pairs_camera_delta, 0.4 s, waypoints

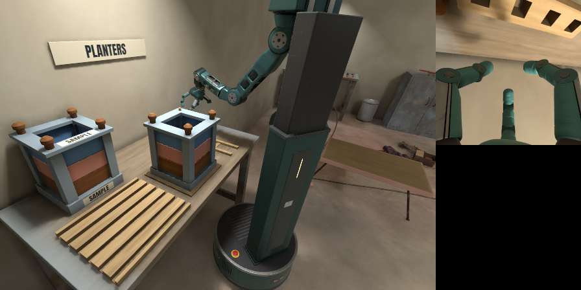R -195 -239 1340, -58 72 39, -53 3 -85, 52, tips 0 -34 152, 30 17 152, -29 17 152. Base. Camera 1398, 6 -86 -50

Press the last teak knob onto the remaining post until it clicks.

position x=+45 y=+14 z=+85 rotation rx=+15.4 ry=-11.9 rz=-25.6 grip=-1 thumb thumb_x=+0 thumb_y=+1 thumb_z=+0 index index_x=-1 index_y=+0 index_z=+0 middle middle_x=-1 middle_y=+0 middle_z=+0 | base forward=+0 left=+0 turn_left=+0.0
